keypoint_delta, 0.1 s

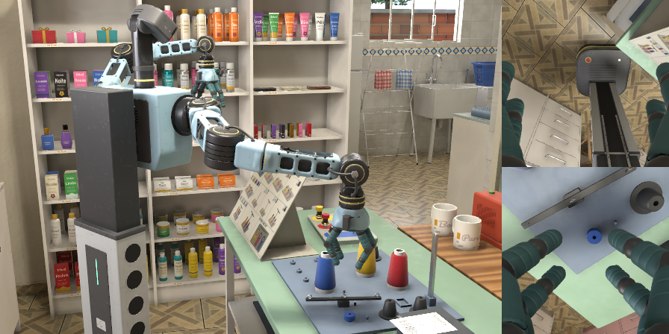R 232 521 1195, 0 100 1, 91 0 -42, 37, tips 18 -26 131, 19 26 131, -19 27 131, -19 -27 131. L -169 254 2067, 0 100 0, 77 0 -64, 112, tips 19 66 131, 19 -66 131, -19 -66 131, -19 66 131. Base. Camera 672, 0 24 97, 100 1 0

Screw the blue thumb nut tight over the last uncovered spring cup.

R495535454495500498505499498t500500500i500499500m500500500r500500500 L500500500 B500500500
